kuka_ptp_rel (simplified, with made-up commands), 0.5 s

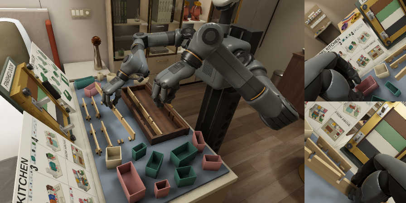R joints 72 45 -74 103 42 -67 72, 642 -5 110, 8 1 -100, 98 18 8, 0, tips 16 38 123, 24 55 125, 6 54 124, -14 43 56. L joints 40 71 -7 120 68 -97 41, 553 303 310, 0 0 -100, -100 0 0, 15, tips 17 -31 123, 25 -63 124, 6 -63 125, -13 -41 66. Torso joints 663. Base. Camera 826 704 632, -41 -72 -56, -89 45 7

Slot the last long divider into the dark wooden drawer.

R: PTP_REL {A1 -0.71, A2 7.62, A3 0.44, A4 6.57, A5 9.15, A6 12.77, A7 -19.05}
L: PTP_REL {A1 -0.06, A2 -0.01, A3 -0.01, A4 -0.01, A5 -0.04, A6 0.05, A7 -0.02}
L: GRIP(15.9)
